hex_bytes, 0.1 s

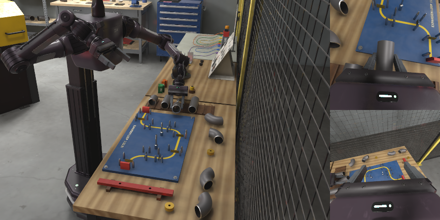R -177 411 1241, 79 51 -35, -40 -2 -92, 110. L 85 775 1573, -7 74 -66, -99 0 10, 48. Base. Camera 818, 1 45 89, 100 -2 0

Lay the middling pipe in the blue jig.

8008008008008008000008B783B74B7FB7E480BA6D800800800
